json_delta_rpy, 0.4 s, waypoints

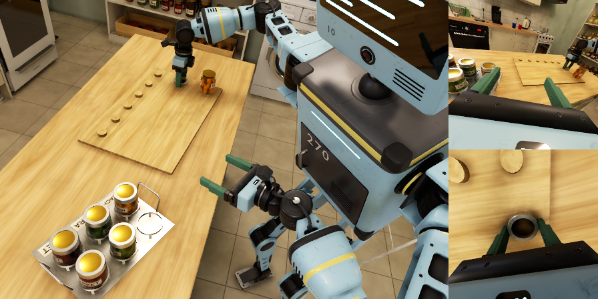R 228 -700 28, 0 0 -100, -67 -74 0, 59. L 406 -83 200, 42 -89 -17, -91 -42 0, 92. Base. Camera 724 336 786, -44 -57 -70, -87 47 16

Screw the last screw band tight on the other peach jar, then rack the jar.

{"right": {"position": {"x": -0.7, "y": -0.1, "z": 6.0}, "rotation": {"roll": 0.2, "pitch": -0.1, "yaw": 0.5}, "grip": 0.44}, "left": {"position": {"x": 0.5, "y": -0.2, "z": -0.5}, "rotation": {"roll": 0.1, "pitch": 0.1, "yaw": -0.1}}, "base": {"forward": 0.5, "left": 0.4, "turn_left": 0.0}}
